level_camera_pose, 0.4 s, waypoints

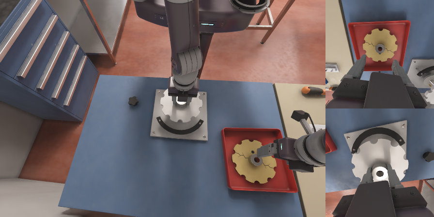R 44 513 256, 0 100 -1, -100 0 9, 42. L 328 505 48, 0 100 0, -97 0 25, 76. Base. Camera 1498, -5 92 40, 100 6 0
R511628314500600499400500509042 L582626262500600500403500525076 B500500500

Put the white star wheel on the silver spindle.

R511632314500600499400500509001
